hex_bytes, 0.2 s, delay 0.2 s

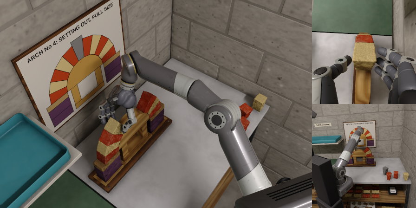R -171 1066 778, -29 89 -36, -79 -1 61, 65, tips 0 -45 175, 30 43 178, 0 43 178, -30 43 178. Base. Camera 1376, 0 77 64, 100 1 0

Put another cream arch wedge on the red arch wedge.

75675D6377E975B7F3914800800800800800800800800800800800800800800800
